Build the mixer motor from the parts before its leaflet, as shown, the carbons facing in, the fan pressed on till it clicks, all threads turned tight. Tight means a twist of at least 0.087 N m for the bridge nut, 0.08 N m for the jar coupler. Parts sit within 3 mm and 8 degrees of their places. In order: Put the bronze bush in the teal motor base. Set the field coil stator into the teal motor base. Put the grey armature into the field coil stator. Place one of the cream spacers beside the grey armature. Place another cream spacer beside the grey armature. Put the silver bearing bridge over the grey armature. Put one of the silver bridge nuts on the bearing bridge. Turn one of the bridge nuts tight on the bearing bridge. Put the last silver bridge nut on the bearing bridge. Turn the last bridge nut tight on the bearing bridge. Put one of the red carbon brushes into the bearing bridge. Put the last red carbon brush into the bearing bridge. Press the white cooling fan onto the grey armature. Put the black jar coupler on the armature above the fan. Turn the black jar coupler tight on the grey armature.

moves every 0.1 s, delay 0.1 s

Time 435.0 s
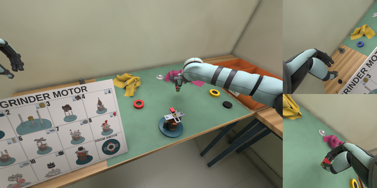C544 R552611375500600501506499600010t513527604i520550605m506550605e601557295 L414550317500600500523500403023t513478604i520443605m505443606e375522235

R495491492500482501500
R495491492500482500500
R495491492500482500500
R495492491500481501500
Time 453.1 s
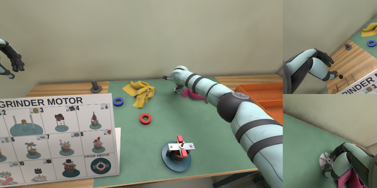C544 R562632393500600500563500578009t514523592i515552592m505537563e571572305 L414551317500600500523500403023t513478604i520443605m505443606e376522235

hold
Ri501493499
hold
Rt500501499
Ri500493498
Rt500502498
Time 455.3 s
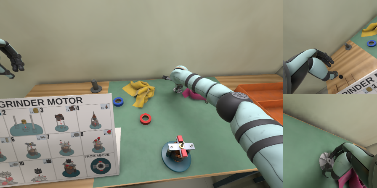C544 R560631393500600500563500578007t514524591i515550592m505537556e570571305 L414551317500600500523500403023t513478604i520443605m505443606e376522235

R489489502m500500498
R487484498
R486479494e501488501
R489476487500496501500m500501499e520485500
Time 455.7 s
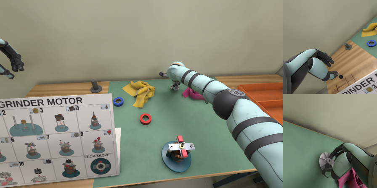C544 R555626394500600500563500578007t514524591i515550592m505537554e567569306 L414551317500600500523500403023t513478604i520443605m505443606e376522234

R493475479500491501500e536485495
R499477474500487500500
R503480470499485500500
R504482469499484501500
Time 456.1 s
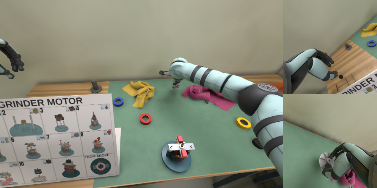C544 R553617385501600501550499586008t514524591i515550592m505538553e582562304 L414551317500600500523500403023t513478604i520443605m505443606e376522234

R504483469499484501500
R503482470499484501500
R503482470499483501500
R504482469499483500500
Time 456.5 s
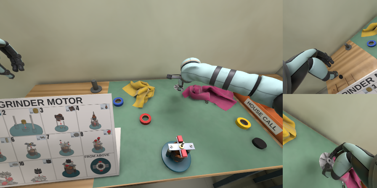C544 R554609372500600501528499596008t514524591i515550592m505538553e599557296 L414551317500600500523500403023t513478604i520443605m505443606e376522235

R503482470499484500500
R503482470498484500500
R503482470498484500500
R503482470499483501500
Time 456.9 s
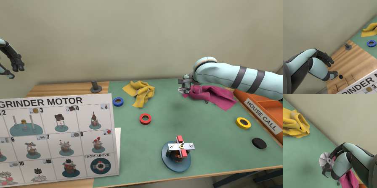C544 R555601357500600500500500600008t514524591i515550592m505538553e613551285 L414551317500600500523500403023t513478604i520443605m505443606e375522235

R503482470499483501500
R503482470499484501500
R504482470499484500500
R503482470499483500500
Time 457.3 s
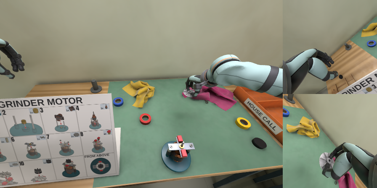C544 R556595346500600500478500598008t514524591i515550592m505538553e619547277 L414551317500600500523500403023t513478604i520443605m505443606e375522235

R503481471499483501500
R503482471499484501500
R503483473499485500500
R502486479500488500500
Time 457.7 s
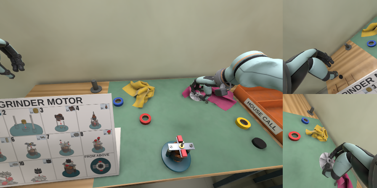C544 R558588333500600499455501589008t514524591i515550592m505538553e625541266 L414551317500600500523500403023t513478604i520443605m505443606e375522235

R501490485500492501500
R500494492499496500500
hold
hold
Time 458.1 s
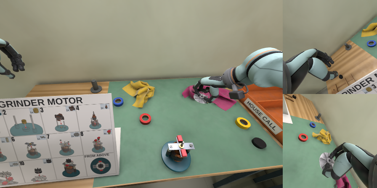C544 R558584328500600499446501584008t514524591i515550592m505538553e627538260 L414551317500600500523500403023t513478604i520443605m505443606e375522235

hold
hold
B498507495
B494519486
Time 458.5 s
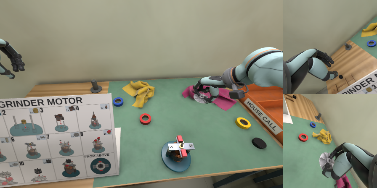C544 R558584328500600498446501584008t514524591i515550592m505538553e627538261 L414551317500600500523500403023t513478604i520443605m505443606e375522235

B490532476
B487543469
B484551463
R497498498 B483555460
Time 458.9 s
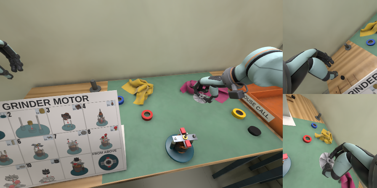C544 R557584328500600499446501584008t514524591i515550592m505538553e627538263 L413550317500600500523500403023t513478604i520443605m505443606e376522233

B483556460
B484553461
B486547465
B488538472
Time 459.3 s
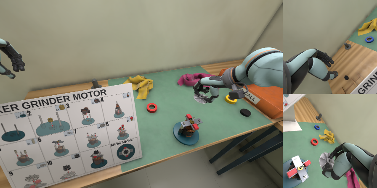C544 R558584328500600499446501584008t514524591i515550592m505538553e629538264 L414551317500600500523500403023t513478604i520443605m505443606e378522235

B492526481
B496513491
R505500501500500501500
hold
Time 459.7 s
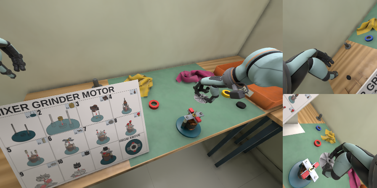C544 R559584329500600499446501584008t514524591i515550592m505538553e629538261 L414551318500600500523500403023t513478604i520443605m505443606e378522236

hold
hold
hold
hold
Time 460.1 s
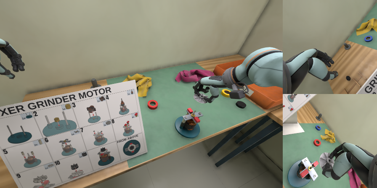C544 R558584328500600499446501584008t514524591i515550592m505538553e627538260 L414551317500600500523500403023t513478604i520443605m505443606e375522235

hold
hold
hold
R500506497
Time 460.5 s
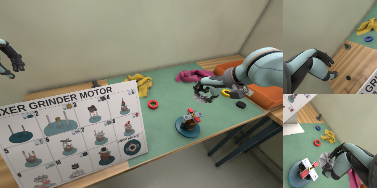C544 R558584328500600499446501584008t514524591i515550592m505538553e627538260 L414551317500600500523500403023t513478604i520443605m505443606e375522235

R500514495
R500521494
R500526494
R500523496
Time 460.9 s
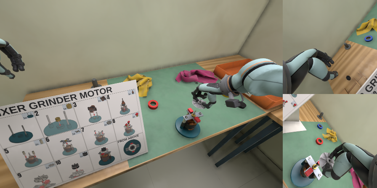C544 R558594326500600499446501584008t514524591i515550592m505538553e627540260 L414551317500600500523500403023t513478604i520443605m505443606e376522235

R500515498
R500507499
hold
hold
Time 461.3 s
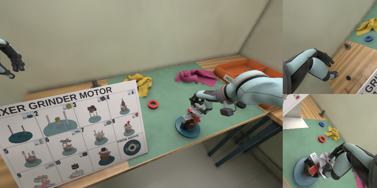C544 R558599326500600499446501584008t514524591i515550592m505538553e628542261 L414551317500600500523500403023t513478604i520443605m505443606e375522235

hold
R500502498499499500500
R500505498498499500500
R500504499
R499502499
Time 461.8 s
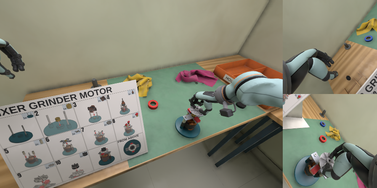C544 R558600326500600497446502584008t514524591i515550592m505538553e627542261 L414551317500600500523500403023t513478604i520443605m505443606e375522235

R499500500
hold
R499499499
hold
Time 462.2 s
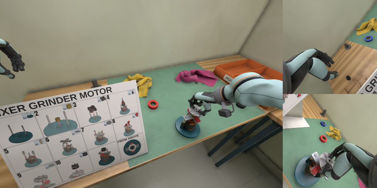C544 R558601326500600497446503584008t514524591i515550592m505538553e627543262 L414551317500600500523500403023t513478604i520443605m505443606e375522235

R500499498
R500499497
R501499497
hold
